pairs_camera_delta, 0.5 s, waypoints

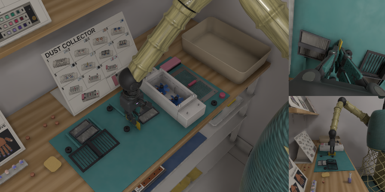R -48 90 1337, 1 65 76, -72 53 -45, 2. Base. Camera 1124, 0 -65 -76

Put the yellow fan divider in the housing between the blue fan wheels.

position x=+9 y=-43 z=-39 rotation rx=-0.2 ry=+3.6 rz=+4.8 grip=-2 | base forward=+0 left=+0 turn_left=+0.0
